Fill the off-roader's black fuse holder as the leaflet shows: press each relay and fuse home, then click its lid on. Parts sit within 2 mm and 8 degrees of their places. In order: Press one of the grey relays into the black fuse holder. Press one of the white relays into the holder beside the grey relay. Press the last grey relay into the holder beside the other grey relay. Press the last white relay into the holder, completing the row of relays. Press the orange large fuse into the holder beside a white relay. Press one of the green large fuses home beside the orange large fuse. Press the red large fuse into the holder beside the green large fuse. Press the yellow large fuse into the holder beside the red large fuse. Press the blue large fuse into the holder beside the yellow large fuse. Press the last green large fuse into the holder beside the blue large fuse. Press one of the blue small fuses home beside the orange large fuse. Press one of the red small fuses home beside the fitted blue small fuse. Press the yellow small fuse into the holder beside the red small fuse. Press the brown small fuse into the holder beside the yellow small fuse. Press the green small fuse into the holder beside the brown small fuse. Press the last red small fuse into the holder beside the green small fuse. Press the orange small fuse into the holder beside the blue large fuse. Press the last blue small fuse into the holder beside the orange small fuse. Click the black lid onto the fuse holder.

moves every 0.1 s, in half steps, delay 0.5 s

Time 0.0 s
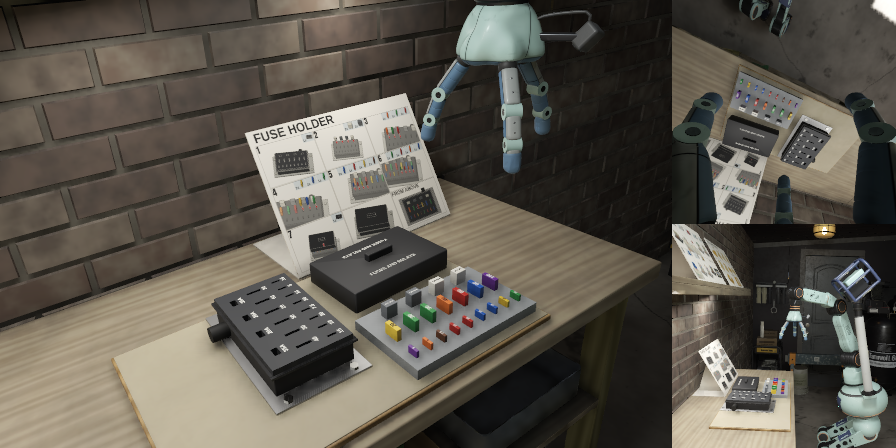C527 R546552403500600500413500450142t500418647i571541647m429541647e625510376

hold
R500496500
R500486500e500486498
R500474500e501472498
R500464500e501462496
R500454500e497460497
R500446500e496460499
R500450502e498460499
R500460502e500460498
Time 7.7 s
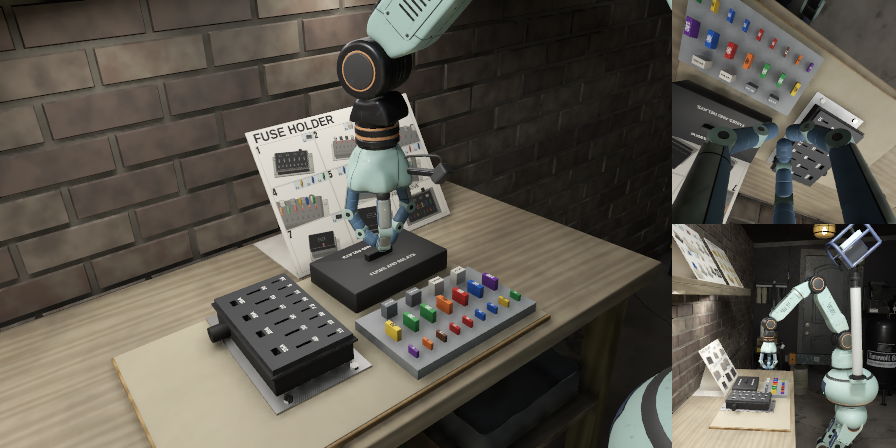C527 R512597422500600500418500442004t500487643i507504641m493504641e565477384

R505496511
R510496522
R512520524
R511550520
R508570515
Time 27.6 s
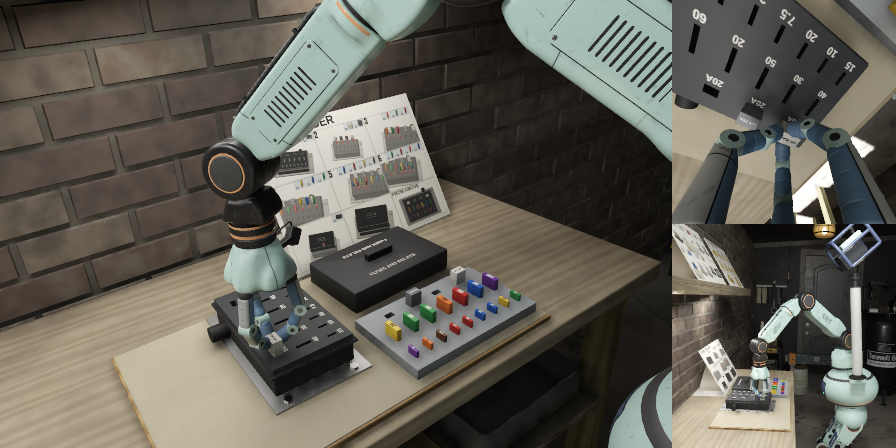C527 R471618399503600495557494418008t500491644i512505645m488505645e533500382

Ri503504501m497503501
Rt500496501
R500490500t500497502
R500472500t500496502
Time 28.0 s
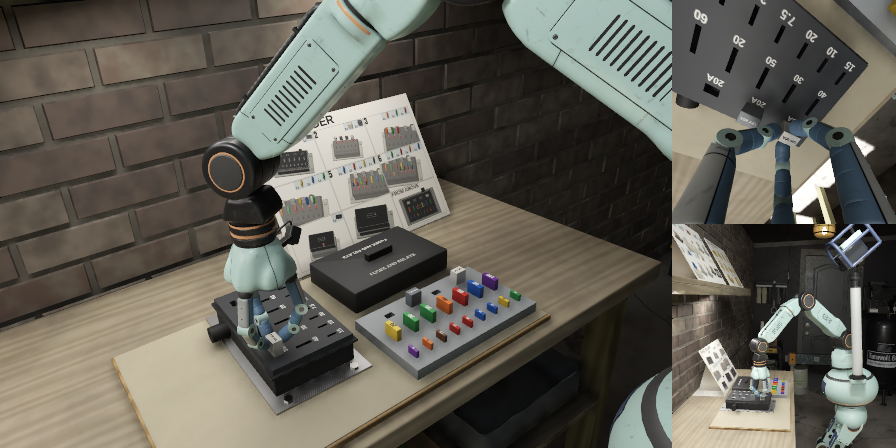C527 R471617399503600495557494418017t500486645i516507646m484508646e533500382

R515464511500508500500t500498501m500501500
R544466528500524500500
R569476545500542500500t500501500
R582488554502558501500
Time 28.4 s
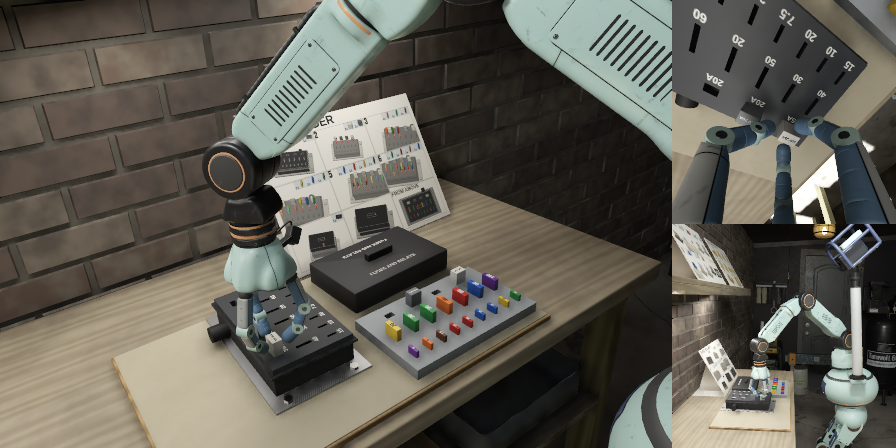C527 R471617399503600495557494418028t500479646i519511647m481511647e534500382

R582498554502564500500
R577500551501566498500
R572500548503568497500
R572500548504568499500
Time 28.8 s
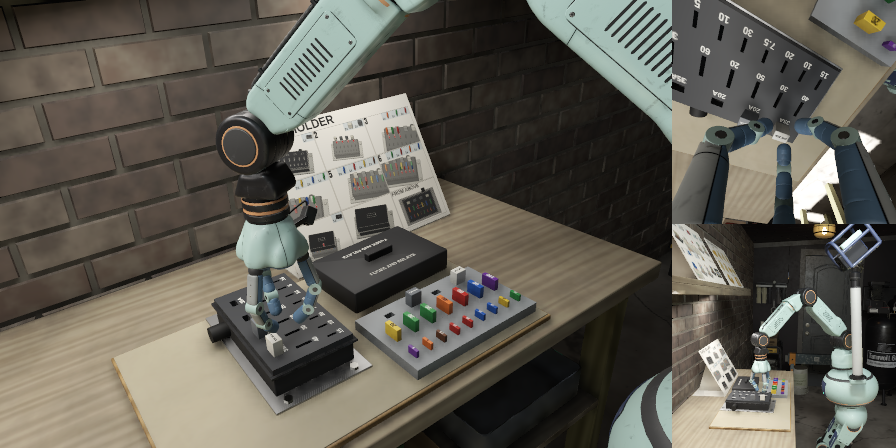C527 R480610405501600495542495409029t500477647i519511647m481511647e542492384

R571502546504566499500
R571506546503566497500
R574512547503566495500
R577520551501564498500
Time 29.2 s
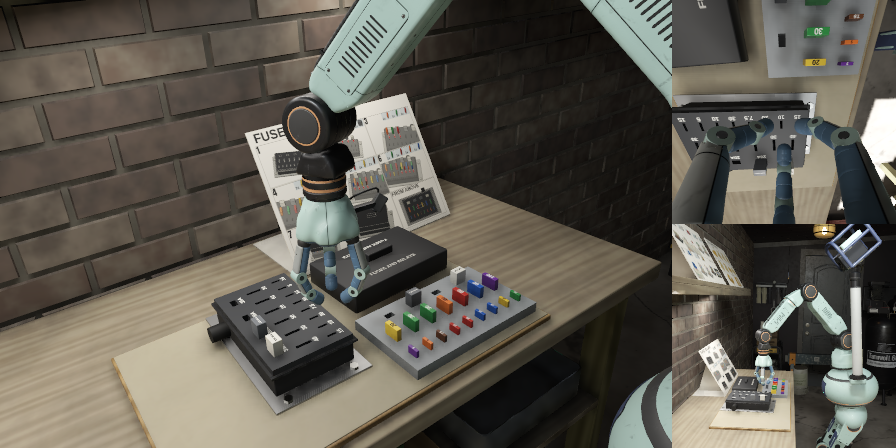C527 R495609415499600496499496400029t500478647i519511647m481512647e549488387

R567528545501554498500
R554536536501542498500
R537536524501528498500
R517530512501514498500
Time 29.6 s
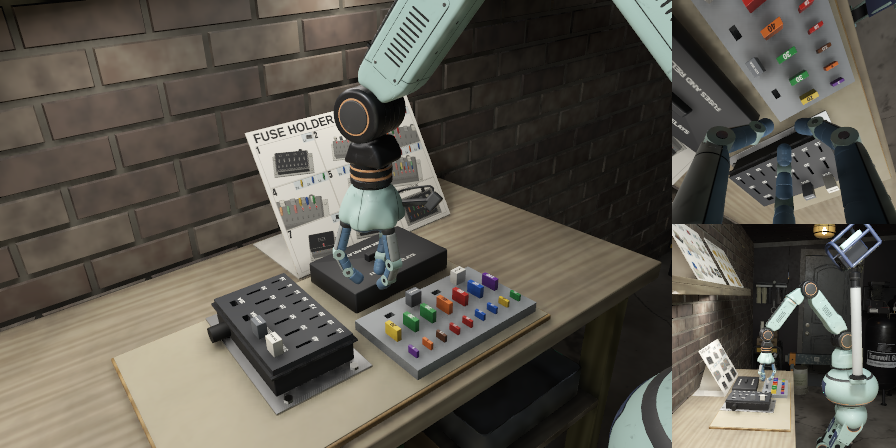C527 R513611427499600499444499417029t500478647i519511647m481512647e559484392

R505522503502506500500
R502510500
R500502500500500500500
hold
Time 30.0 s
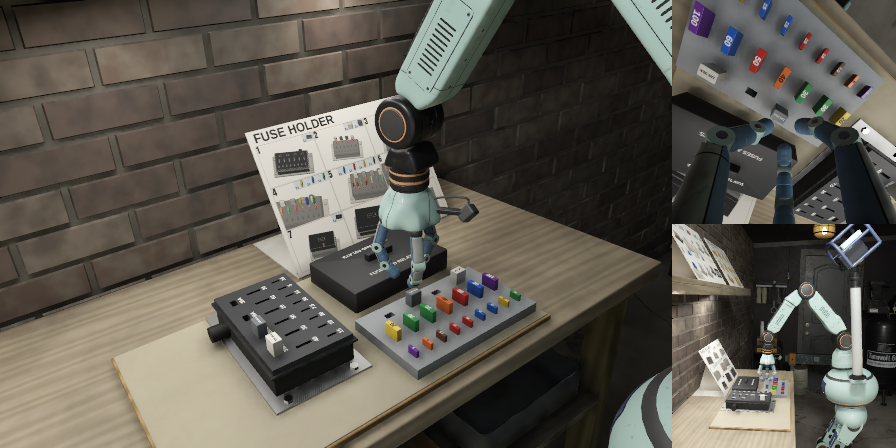C527 R525618435500600500420499440029t500478647i519511647m481512647e562486398

hold
R502510500
R502522501
R502524501
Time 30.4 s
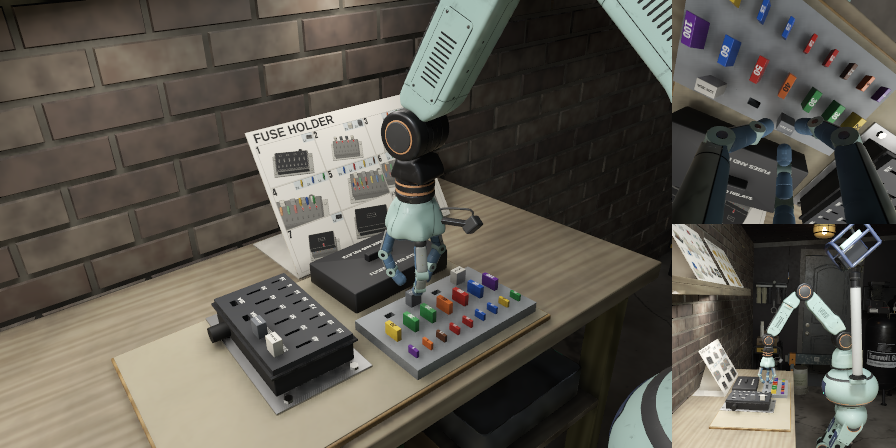C527 R526621435500600500418500442029t500478647i519511647m481512647e561487400

R500518500
R500512500
hold
R500500500
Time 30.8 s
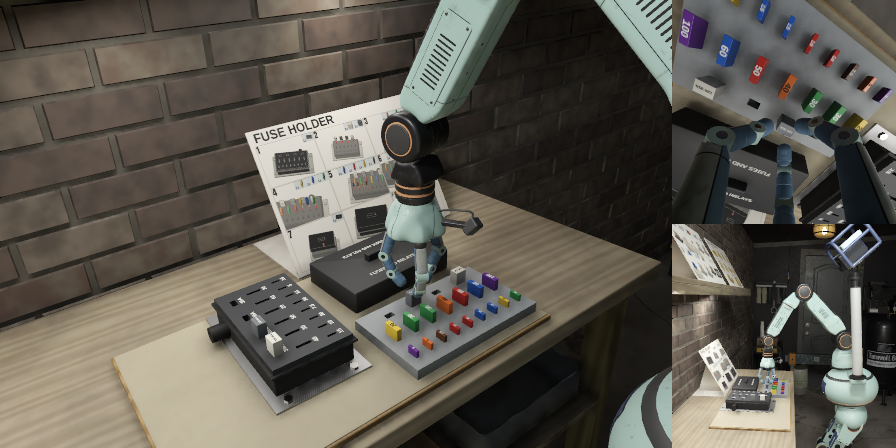C527 R526623435500600500418500442029t500478647i519511647m481512647e560489401

hold
Rt500506500i495497500m504497500
hold
Rt500506500i495497500m504497500
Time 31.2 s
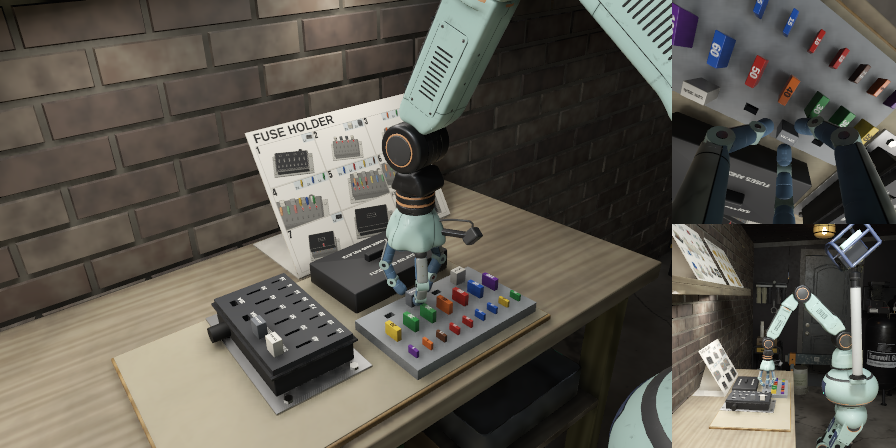C527 R526626436500600500418500442029t500478647i519511647m481512647e559490402

Rt500506500i495497500m505497500
Rt500506500i495497500m505498500
Rt500506500i499499500m501500500
Rt500511494i485491491m514492492
Rt500521486i472484478m527484479
